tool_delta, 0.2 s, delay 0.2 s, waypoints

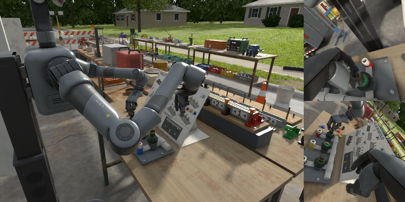R 133 388 798, 0 100 0, -12 0 99, 37, tips 16 20 123, 26 74 124, 6 74 125, -13 40 66. L -129 528 1084, 1 100 -1, 51 0 86, 18, tips 18 -32 123, 25 -64 125, 6 -68 125, -14 -43 56. Base. Camera 665, 0 39 92, 100 0 0

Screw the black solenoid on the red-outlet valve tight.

R500500500500500500501t499500500i500500501m500500500r500500500 L498502497499500498505t500503500i500497500m500497501r500500500 B500500499
